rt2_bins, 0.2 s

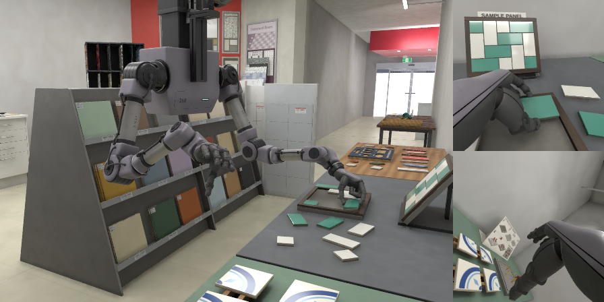R 546 -352 224, 56 -56 -61, 69 -8 72, 96, tips 15 -12 123, 26 105 124, 5 106 125, -16 106 122, -40 102 103. L 649 260 42, 29 -52 -81, -92 -39 -8, 28, tips 15 -16 124, 23 -74 125, 5 -45 63, -12 -43 56, -28 -41 51. Base. Camera 1179 -1015 467, -66 73 -18, 74 67 1

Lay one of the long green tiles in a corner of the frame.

0 128 128 128 128 128 128 0 128 128 128 128 128 128 128 128 128 128 128 128 128 128 128 129 128 124 128 128 128 220 128 130 129 128 125 129 128 128 128 128 128 128 128 128 128 128 128 128
